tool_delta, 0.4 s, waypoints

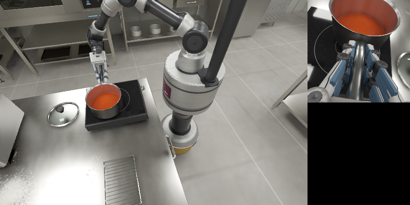R -288 595 650, 19 61 -77, -97 0 -24, 20. Camera 1604, 0 77 63, 100 0 0

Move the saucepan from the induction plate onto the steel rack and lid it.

R602490616501504500480
